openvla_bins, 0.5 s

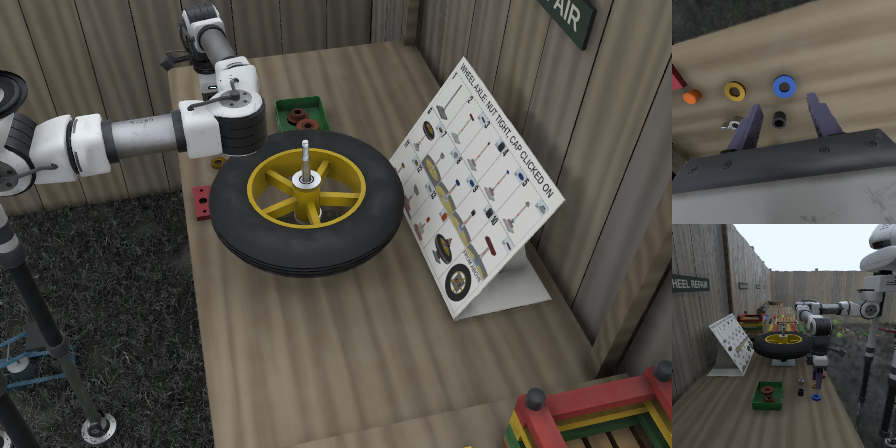R -264 -244 1561, 1 70 72, -22 -70 68, 58. Base. Camera 1823, 1 -70 -71

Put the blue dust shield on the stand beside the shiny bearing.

128 133 134 127 125 128 133 128 128 128
